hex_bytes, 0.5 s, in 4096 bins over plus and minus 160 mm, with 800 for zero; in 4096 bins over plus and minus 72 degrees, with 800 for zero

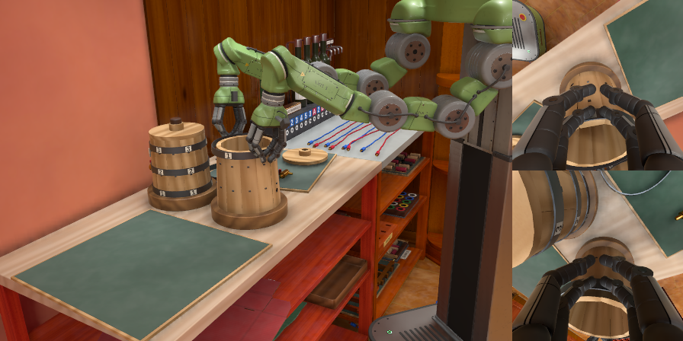R -105 424 1525, -5 98 -21, 89 13 43, 4, tips 18 -10 147, 18 10 146, -18 11 146, -18 -11 146. L 1 425 1301, -18 98 8, -89 -13 -43, 5, tips 19 10 146, 18 -10 147, -18 -10 147, -18 11 146. Base. Camera 643, -2 34 94, 100 5 0

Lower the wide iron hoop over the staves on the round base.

7C0829965800800800F678008008008008008008008008008008008008C57DE93F800800800F6F800800800800800800800800800800800800800800800
